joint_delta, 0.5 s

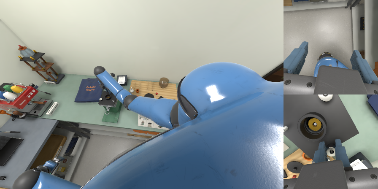R joints -9 42 64 0 -106 -102, 662 -126 1034, 0 0 -100, 94 35 0, 21. L joints 30 -11 129 0 -98 0, 377 387 991, 29 18 -94, 50 -86 -1, 94. Torso joints 786. Base. Head -38 55. Camera 89 -45 1701, 45 -35 -82, -62 -79 0

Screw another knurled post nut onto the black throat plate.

R500501510500490500490 B500500500
